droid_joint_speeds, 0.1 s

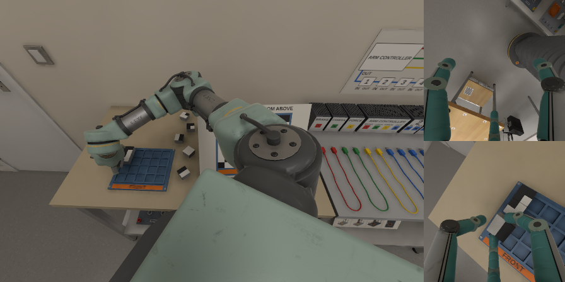R joints 72 40 -95 101 -160 83 19, 585 -217 91, 47 -8 -88, -78 -51 -37, 39, tips 0 -25 145, 27 13 146, -26 13 146. L joints -8 127 15 117 -82 93 -87, 354 384 407, 0 0 -100, 0 -100 0, 142, tips 0 82 147, 71 -41 147, -71 -41 147. Torso joints 490. Base. Head -62 50. Camera 62 -67 671, 30 -56 -77, -88 -48 0

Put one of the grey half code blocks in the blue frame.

[-0.08, -0.08, -0.04, -0.15, 0.00, -0.04, -0.03, 0.82, 0.000, 0.000, 0.000, 0.000, 0.000, 0.000, 0.000, 0.000, 0.000, 0.00, 0.00, 0.00, 0.00, 0.00, 0.00, 0.00, 0.00, 0.000, 0.000, 0.000, 0.000, 0.000, 0.000, 0.000, 0.000, 0.000, 0.000, 0.000, 0.000, 0.00, 0.00, 0.00]
